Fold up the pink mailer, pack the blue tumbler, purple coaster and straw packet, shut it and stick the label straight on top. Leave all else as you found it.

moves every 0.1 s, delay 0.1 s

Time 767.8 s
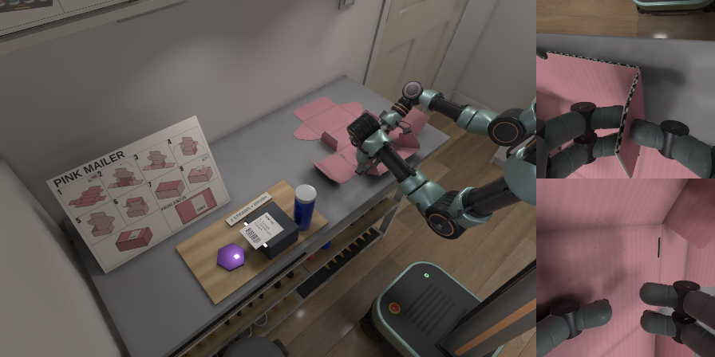C549 R596720479440566455449425458019t500482628i512518631m488518631e685671449 L588712448534591524430542442000t500511630i512494630m488494631e617678375

L485503522501500504500t500488492m500509493
L486507520
Rt500487505 L488510517500500503500t500490495i500510495m500510492
L490510513
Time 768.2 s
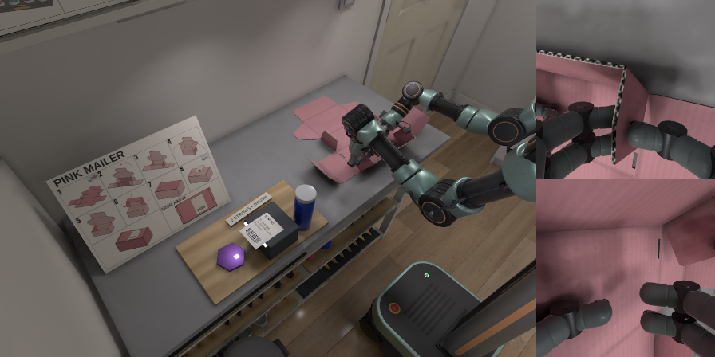C549 R596720479440566455449425458019t500482628i512518631m488518631e685671450 L582712457530593524428538442000t500509626i512492630m488493632e612674383

Lt500492497m500512491
hold
Rt500487505
hold
Lt500496499i500507497m500507495
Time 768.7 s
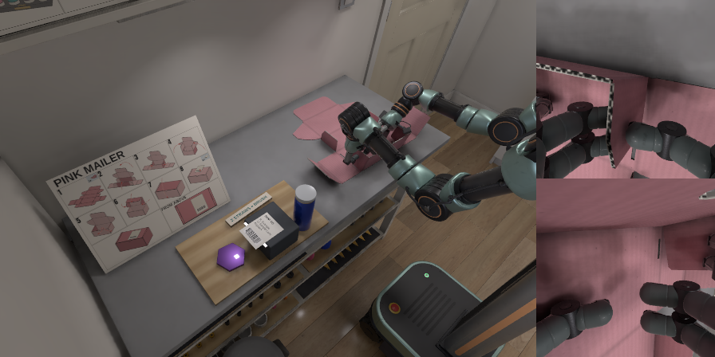C549 R596720480440566454449425458019t500482628i512518631m488518631e685671450 L580714459528593523428537442000t500509626i512491630m488492632e611674384

L499503501t500499500i500501500m500501500
L499502501t500501500i500499500m500499500
Rt500488505 L499501501t500503500i500498500m500497500
L495501507501500502500t500504500i500497499m500496499
L485503520502501504500t500508501i500492500m500490499
L477504531503501506500t500509502i500491500m500490499
